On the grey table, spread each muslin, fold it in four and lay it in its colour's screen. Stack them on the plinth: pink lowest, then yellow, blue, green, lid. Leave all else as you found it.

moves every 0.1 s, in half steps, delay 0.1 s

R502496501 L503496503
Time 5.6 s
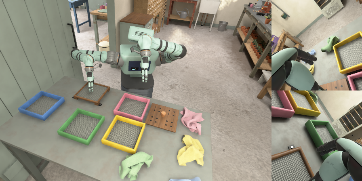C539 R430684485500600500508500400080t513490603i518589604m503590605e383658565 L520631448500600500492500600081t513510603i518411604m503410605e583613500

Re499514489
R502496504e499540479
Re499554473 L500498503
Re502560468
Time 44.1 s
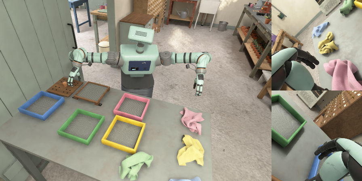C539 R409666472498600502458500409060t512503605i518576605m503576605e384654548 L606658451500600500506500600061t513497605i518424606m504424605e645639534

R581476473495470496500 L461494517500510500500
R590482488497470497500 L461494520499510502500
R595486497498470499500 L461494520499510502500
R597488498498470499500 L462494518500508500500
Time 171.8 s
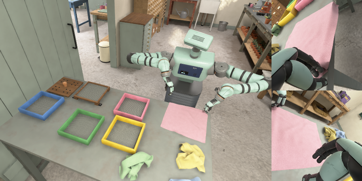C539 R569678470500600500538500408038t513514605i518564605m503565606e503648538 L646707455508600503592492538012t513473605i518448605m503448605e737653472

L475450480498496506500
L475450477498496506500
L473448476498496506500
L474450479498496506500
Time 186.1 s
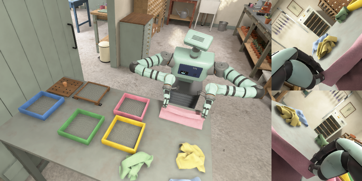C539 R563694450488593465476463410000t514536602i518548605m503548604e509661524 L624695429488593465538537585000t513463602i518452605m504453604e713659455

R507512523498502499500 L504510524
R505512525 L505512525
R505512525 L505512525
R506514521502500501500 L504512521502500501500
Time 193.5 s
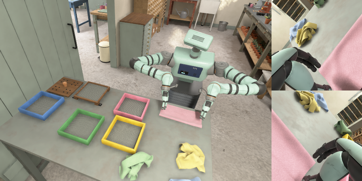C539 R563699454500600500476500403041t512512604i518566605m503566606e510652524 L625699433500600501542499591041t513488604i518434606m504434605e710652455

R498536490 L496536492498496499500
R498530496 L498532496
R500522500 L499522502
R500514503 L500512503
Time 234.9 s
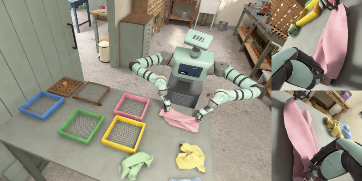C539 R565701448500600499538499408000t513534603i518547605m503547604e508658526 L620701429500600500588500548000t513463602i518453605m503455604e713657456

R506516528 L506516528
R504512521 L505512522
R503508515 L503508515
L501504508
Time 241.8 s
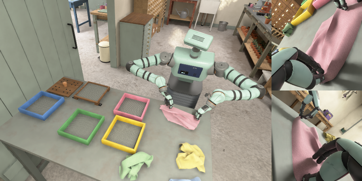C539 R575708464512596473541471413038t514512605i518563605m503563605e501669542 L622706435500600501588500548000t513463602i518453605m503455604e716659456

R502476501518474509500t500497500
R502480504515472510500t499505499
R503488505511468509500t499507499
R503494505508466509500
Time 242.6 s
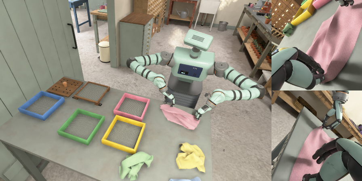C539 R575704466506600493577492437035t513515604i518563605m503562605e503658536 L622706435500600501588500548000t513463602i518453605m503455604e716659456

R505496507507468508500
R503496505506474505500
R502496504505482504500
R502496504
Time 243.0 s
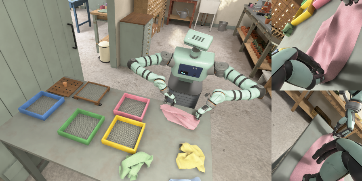C539 R576704468501600500590499456035t513515604i518563605m503562605e505658531 L622706435500600501588500548000t513463602i518453605m503455604e716659456

R500496503502498501500
hold
hold
R502504504499500502500
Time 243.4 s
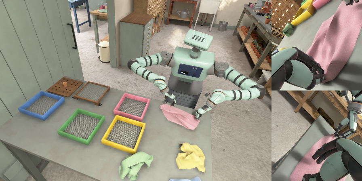C539 R576704468501600500590500457035t513515604i518563605m503562605e506658531 L622706435500600501588500548000t513463602i518453605m503455604e716659456

R502510507
R502514510499498502500
R502516510e501504498
R504516508
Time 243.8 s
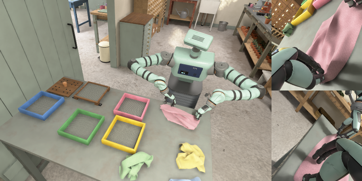C539 R576708469500600500591500458035t513515604i518563605m503562605e505659531 L622706435500600501588500548000t513463602i518453605m503455604e716659456

R503512505
R502510504
R500508503
R500506503
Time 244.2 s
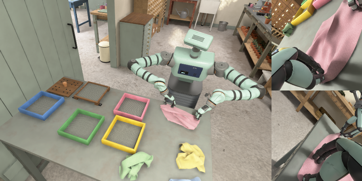C539 R576710470500600500591500458035t513515604i518563605m503563605e505660531 L622706435500600501588500548000t513463602i518453605m503455604e716659456

hold
R500502503t500501500
hold
Rt500501500
hold
Rm501501500
hold
Rt500503500i500497500m500497500
Rt500505500i500495500m500495500
hold
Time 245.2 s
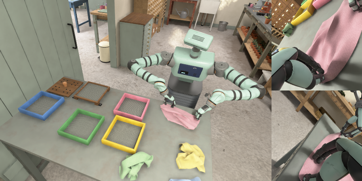C539 R576711470500600499591500458031t513517604i517561605m504561605e505661531 L622706435500600501588500548000t513463602i518453605m503455604e716659456

Rt500505500i500495500m500495500
Rt500504500i500494500m500495500
Rt500504500
Rt500504500m500497500
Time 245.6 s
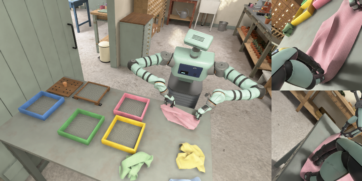C539 R576710470500600499591500458023t512520604i517557606m504556605e505661531 L622706435500600501588500548000t513463602i518453605m503455604e716659456

R499502502t500502500m500499500
Rt501507498i500493498m500497499
Rt501512497i500490497m500495498
Rt501513496i500489497
hold
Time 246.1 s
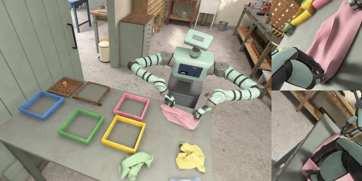C539 R576711470500600500591500458009t513529603i518551604m504551604e505661531 L622706435500600501588500548000t513463602i518453605m503455604e715659456

Rm500498500
R500500503t500501500i500498499
Rt500498501i500499500
Rt500497502i500500501
Rt500496502i500501501m500500501
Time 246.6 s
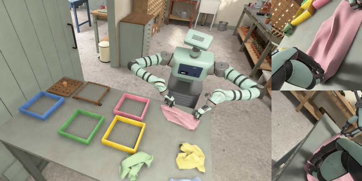C539 R576711470500600499591500458004t513532602i518547604m504549604e505661531 L622706435500600501588500548000t513463602i518453605m503455604e715659456

hold
Rt500497501
hold
Rt500499500i500499500m500499500
Rt500503499i500497499m500497499
Rt501508498i500494499m500496499
Rt501509497i500493498m500496499
Rm500496499
Rt501508498i499493498m500496499
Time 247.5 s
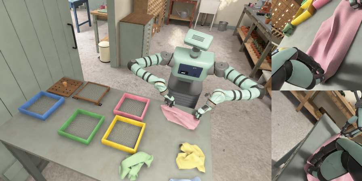C539 R577711470500600499591500458001t513533603i518546605m503548605e505661531 L622706435500600501588500548000t513463602i518453605m503455604e715659456

hold
hold
Rt501509497i500492497m500495498
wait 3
R499494502 L500492500
R497484500502504501500 L500488503
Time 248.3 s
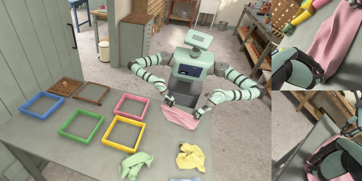C539 R576710469500600500591500458000t513534603i518546605m503547605e505661531 L621706435500600501588500548000t513463602i518453605m503455603e715659456

R497474500502508501500 L500484503
R498466499500508500500 L502482504497500500500
R498462496500508500500 L502478504
R495460493500510500500 L502474501
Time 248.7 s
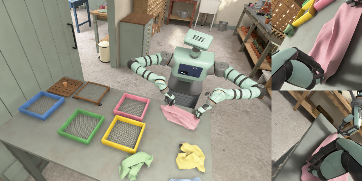C539 R576704469500600500588500453000t513534603i519546605m503547605e505657531 L621703435500600500588500548000t513463602i518453605m503455604e716657456

R491454482499514502500 L500462497
R487448474496518502500 L498452496497500500500
R487446471496518502500 L499446494496500502500
R488444470496518502500 L501444496496500502500
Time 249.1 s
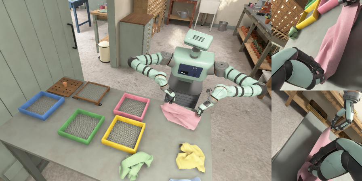C539 R573694463499600499582500443000t513534603i519545605m503547605e506651531 L621693434499600498588502548000t513463602i518453605m503455604e715653457

R488444470494520501500 L501444496496500502500
R487446471494520501500 L499444494496500502500
R487444471494516501500 L498442490494500501500
R487440469493514502500 L496440486494500501500
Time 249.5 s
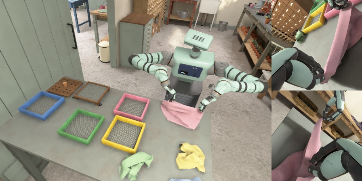C539 R571684457498600496574499433000t513534603i519545605m503547605e507647530 L621683433498600495588504548000t513463602i518453605m503455604e715649457

R486438466490512502500 L494438482493500502500
R486436466490510502500t501509497m501496499 L492436478489500504500
R486434466490508502500 L493434477489500504500
R488434467487508503500 L492434478489500504500
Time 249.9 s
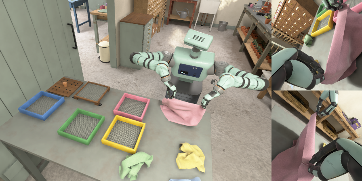C539 R568670449496599490568495427000t513534603i519545604m504546604e509642527 L619670428496599489588508548000t513463602i518453605m503455604e713644457

R488434467487508503500 L492436478489500504500
R488436467490508502500t501510496i499492497e517476485 L492436478490500502500
R490450474492506504500 L494448482493500502500
R493464484493504502500 L496464489493500502500e490488500
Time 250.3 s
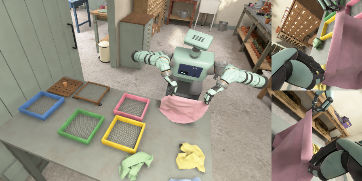C539 R565657441494598483564491424000t513534603i519545605m504546605e513637524 L617656422494598483587513547000t513463602i518453605m503455604e709639456

R496480492 L498480496
hold
Ri498493497
hold
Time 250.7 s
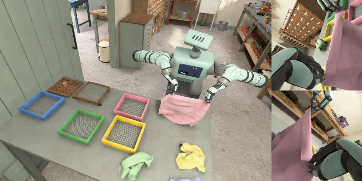C539 R564654439493598481563490423000t513533603i519544605m504546605e514635523 L616653421494598480587515547000t513463602i518453605m503455604e708637457

hold
hold
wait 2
R498486493496502502500 L498488490496500502500
R495474481493502502500 L494476479493500502500
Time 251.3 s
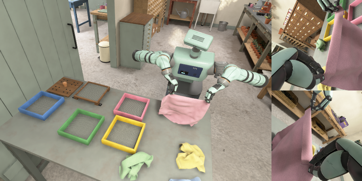C539 R564653439493598481563490423000t512533603i517545605m504546605e514635523 L616653420493598480587516547000t513463602i518453605m503455604e708637457

R491462470489502501500 L491464470492500504500
R489454463486504501500 L490456461489502504500
R489452460486504504500 L490454458488502506500
R488454457486504504500 L488456457487500507500
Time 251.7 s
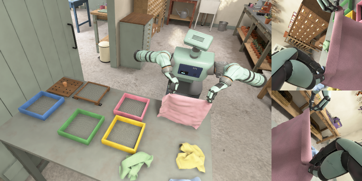C539 R562645431491596473562484423000t512533603i517545605m504546605e517633520 L614645412491596473587521544000t513463602i518453605m503455604e703636455

R488466451485504503500 L488468451485498506500
R486480447485504503500 L486482447486500504500
R483492442483504505500 L483492442486500504500
R482496439483502505500 L482498439483498505500
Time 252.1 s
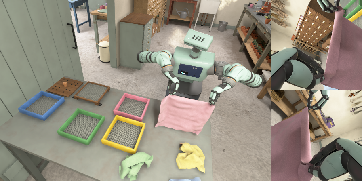C539 R558639419488592464560478423000t512533603i517545605m504546605e522633514 L611639400487593465586528542000t513463602i518453605m503455604e697636454

R484498441485502503500 L484498441483498505500
R484498443485504503500m500496498 L484496443485500506500
R487498456486504504500 L488498457488500506500
R491498472 L493498471490500502500
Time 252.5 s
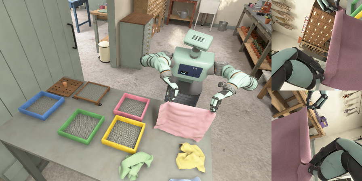C539 R554639404484588454559471425000t512533603i517544605m504545605e530636506 L606640386483588455585536539000t513463602i518453605m503455604e688640452

R497498487496500502500 L496498486
R498496499496500502500
hold
L502496504
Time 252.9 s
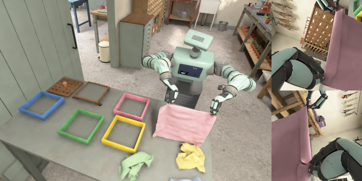C539 R553639402483586452560471425000t512533603i517544605m504545605e531636505 L605640384483587453585537538000t513463602i518453605m503455604e686640452

hold
hold
hold
hold
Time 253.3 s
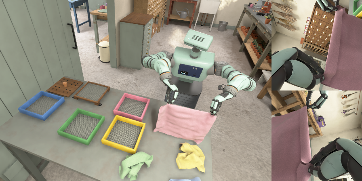C539 R553639402483586452560470425000t512533603i517544605m504545605e531636505 L606640384483587453585537538000t513463602i518453605m503455604e687640452

hold
hold
hold
hold
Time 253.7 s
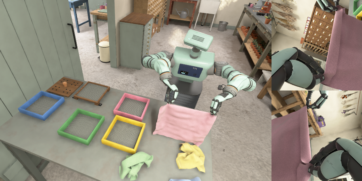C539 R553639402483586452560470425000t512533603i517544605m504545605e531636505 L606640384483587453585537538000t513463602i518453605m503455604e687640452

hold
hold
hold
hold
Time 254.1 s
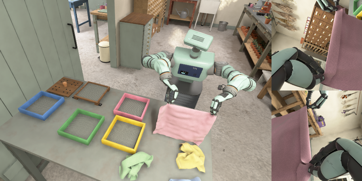C539 R553639402483586452560470425000t512533603i517544605m504545605e531636505 L606640384483587453585537538000t513463602i518453605m503455604e687640452

hold
hold
hold
hold
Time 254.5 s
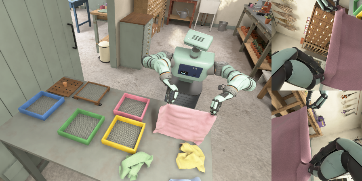C539 R553639402483586452560470425000t512533603i517544605m504545605e531636505 L606640384483587453585537538000t513463602i518453605m503455604e687640452

hold
hold
hold
hold
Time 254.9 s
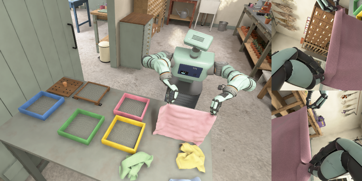C539 R553639402483586452560470425000t512533603i517544605m504545605e531636505 L606640384483587453585537538000t513463602i518453605m503455604e687640452

hold
hold
hold
hold
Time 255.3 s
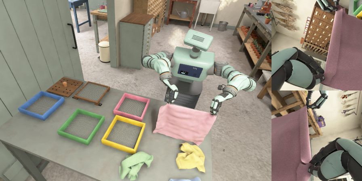C539 R553639402483586452560470425000t512533603i517544605m504545605e531636505 L606640384483587453585537538000t513463602i518453605m503455604e687640452

R503508505501500498500 L502506504
R504518508504500498500e500504497 L502518507503500500500
R504528508504500498500 L502528510
R506536512504500498500 L504534514504498498500
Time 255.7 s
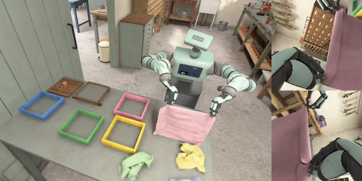C539 R554643403484587454559471425000t512533603i517544605m504545605e529637506 L606644384483587454585537539000t513463602i518453605m503455604e688642451

R510540523507500498500 L508540525507498498500
R512540536510498498500 L512538536508500496500e527512501
R515538545510496498500 L516538544510502498500e532510502
R515538548511494499500 L517538549510500498500
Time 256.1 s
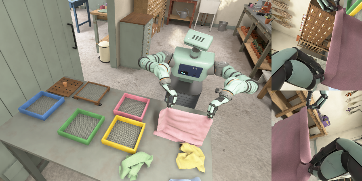C539 R556652408486590458559474424000t512533603i517544605m504545605e525640509 L608652390485590458585533541000t513463602i518453605m503455604e693645451

R517540549511494499500 L517542549511500496500
R516542547511496499500 L516540547511502496500
R516542547511496499500 L516540547511502496500
R517540549513496497500 L515540548511500496500
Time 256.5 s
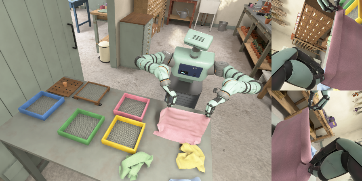C539 R560663420488593466562480424000t512533603i517544605m504545604e518643515 L612663401488593465586528543000t513463602i518453605m503455604e704647453

R517540549513494497500 L515540548511500496500
R517540549513494497500 L517542549511500496500
R516540547513494497500 L516542547514500496500
R516540547511494499500 L516540547514500496500
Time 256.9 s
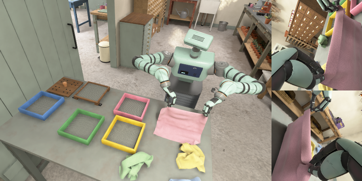C539 R563673430491596473565485425000t512533603i517544605m504545604e513646520 L616673412490596473586521545000t513463602i518453605m503455604e710650455

R516542547513494497500 L515540548511500496500
R515540548513494497500 L516540547511500496500
R518540548511494496500e489508514 L516540547511502496500
R516540547511494496500 L516540547511502496500
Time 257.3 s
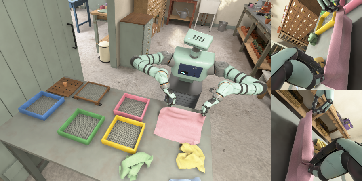C539 R567681439493598480567490427000t512533603i517544605m504545604e511648523 L619681421493598480587516547000t513463602i518453605m503455604e713651456

R516540547511492499500 L515542545511500496500
R516538547511492499500 L515538545511500496500
R515536545511494496500 L515536545511500496500
R514532543511494496500 L515532545511500496500
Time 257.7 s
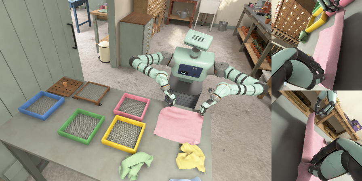C539 R571692451497599488571494430000t512533603i517544605m504545604e508650527 L623692432496599488587509548000t513463602i518453605m503455604e718654458

R516532544510492498500 L515532545511500496500e511502506
R516532544510492498500 L514532543510500498500
R516532544510492498500 L514530543510500498500
R514530543510492498500 L514532543509500495500
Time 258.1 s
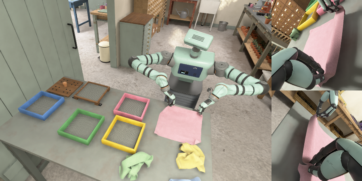C539 R574698459499600495575497433000t512533603i517544605m504545604e507652529 L625699440498600495587505548000t513463602i518453605m503455604e721654459

R511522534510494498500 L511524534508500496500
R507516523 L507514523
R506506512503498500500 L504506514
hold
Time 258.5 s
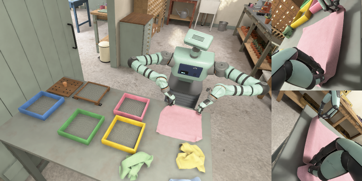C539 R576704465500600500577500436000t512533603i517544605m504545604e506654531 L628704447499600499587501548000t513463602i518453605m503455604e723656460

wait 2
R500498503
hold
R499498502
R500502500 L500502500
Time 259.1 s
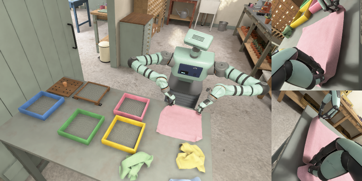C539 R576704465500600500577500436000t512533603i517544605m504545604e506654531 L628704447500600499588501548000t513463602i518453605m503455604e723656460

R498506499500498500500 L500506497501502498500
R497510497 L500510497
R497514497500496500500 L500512497
R497514497 L500514497
